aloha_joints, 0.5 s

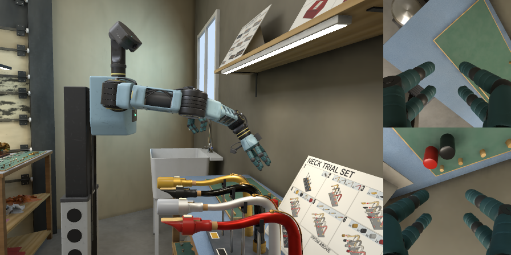R joints 85 19 -99 71 52 -74 -3, 659 -138 194, 52 -26 -81, 44 90 -1, 45, tips 18 -31 131, 19 31 131, -19 31 131, -19 -30 131. L joints 73 81 -63 120 -95 85 -2, 456 328 298, 27 -6 -96, 73 -63 25, 30, tips 19 23 131, 19 -23 131, -19 -23 131, -19 23 131. Torso joints 827. Base. Camera 217 -1280 427, 12 99 -7, 99 -12 1
[1.274, 1.414, -1.106, 2.090, -1.655, 1.487, -0.034, 0.27, 0.019, 0.023, 0.131, 0.019, -0.023, 0.131, -0.019, -0.023, 0.131, -0.019, 0.023, 0.131, 1.478, 0.333, -1.723, 1.235, 0.911, -1.292, -0.053, 0.41, 0.018, -0.031, 0.131, 0.019, 0.031, 0.131, -0.019, 0.031, 0.131, -0.019, -0.030, 0.131, 0.827, 0.000, 0.000, 0.000]

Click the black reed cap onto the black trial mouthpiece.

[1.274, 1.415, -1.107, 2.091, -1.655, 1.486, -0.033, 0.27, 0.019, 0.023, 0.131, 0.019, -0.023, 0.131, -0.019, -0.024, 0.131, -0.019, 0.024, 0.131, 1.326, 0.255, -1.793, 1.069, 0.820, -1.124, 0.011, 0.40, 0.018, -0.031, 0.131, 0.019, 0.031, 0.131, -0.019, 0.031, 0.131, -0.019, -0.031, 0.131, 0.827, 0.000, 0.000, 0.000]
